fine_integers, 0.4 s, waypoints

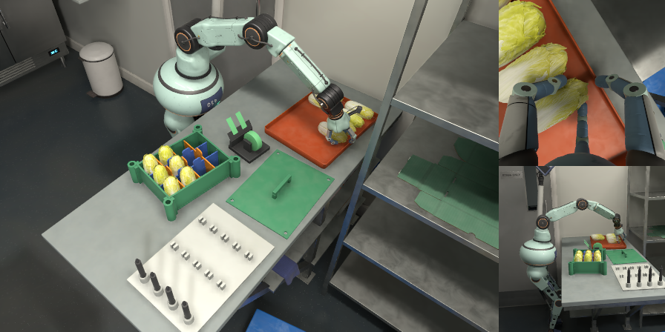R 696 106 38, 23 33 -92, 44 -87 -21, 52, tips 0 -34 147, 28 16 146, -30 18 147. Base. Camera 1125 -1049 1152, -42 53 -74, 78 63 1
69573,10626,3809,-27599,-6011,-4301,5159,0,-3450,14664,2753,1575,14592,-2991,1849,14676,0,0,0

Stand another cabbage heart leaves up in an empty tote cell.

68498,10361,5722,-28809,-6401,-2928,3727,0,-3203,14627,2777,1601,14598,-2770,1369,14580,1,-9,0
